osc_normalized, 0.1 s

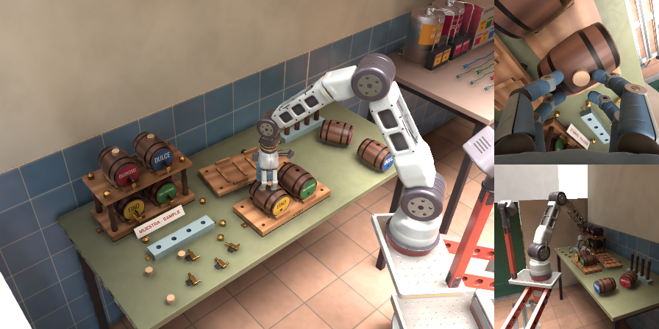R 768 -224 147, 4 1 -100, -10 99 0, 40, tips 18 -26 147, 18 31 147, -18 25 146, -18 -25 146. Base. Camera 925 1134 1329, -5 -78 -63, -100 6 0

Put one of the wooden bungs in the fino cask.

[0.000, 0.000, 0.000, 0.000, 0.000, 0.000, 0.41, 0.000, 0.015, 0.002, 0.000, 0.000, 0.000, 0.000, -0.015, 0.000, 0.000, 0.015, -0.001, 0.000, 0.000, 0.000]
